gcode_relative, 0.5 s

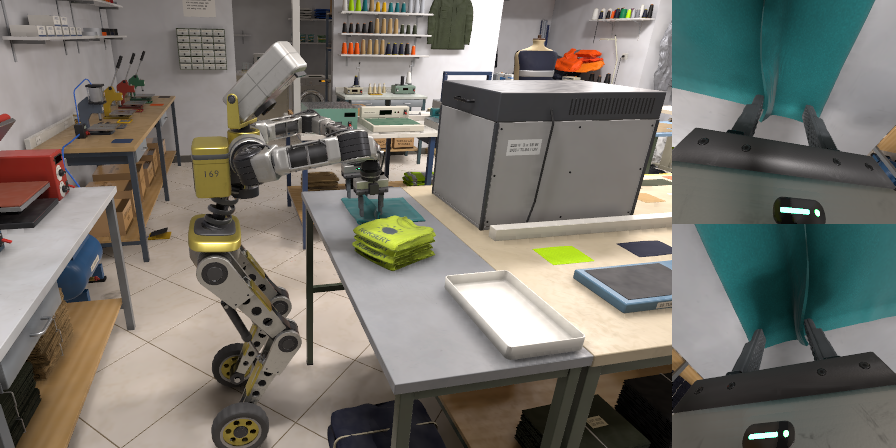R 452 -100 897, 6 0 -100, 100 -4 6, 55. L 460 95 897, 6 -1 -100, -100 3 -6, 55. Base. Camera -28 -1519 1457, 23 90 -38, 97 -24 2

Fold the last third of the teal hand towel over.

T1 G91 G1 X0.6 Y0.3 Z0.5 A-0.1 B-2.1 C0.0 S55.2
T2 G91 G1 X0.8 Y0.4 Z0.4 A0.0 B-2.0 C0.0 S55.4
